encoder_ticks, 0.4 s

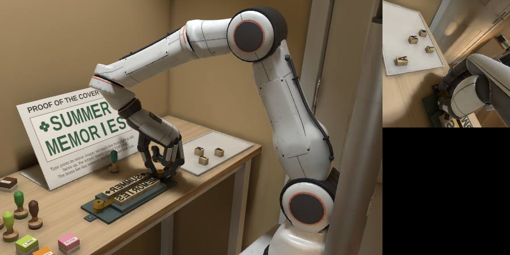R joints -13 20 98 -55 115 116, 503 18 34, 0 1 -100, -75 -67 -1, 14, tips 21 50 175, 34 85 177, 8 84 177, -14 57 89, -30 57 80. Torso joints 372. Base. Camera -209 731 571, 60 -71 -37, -75 -66 5
1903,2281,3166,1425,3358,3372,14,21,50,175,34,85,177,8,84,177,-14,57,89,-30,57,80,372,0,0,2048

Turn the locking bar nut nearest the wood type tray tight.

1969,2328,3095,1508,3453,3518,0,25,78,165,31,69,172,8,70,171,-14,58,82,-30,58,75,372,0,0,2048
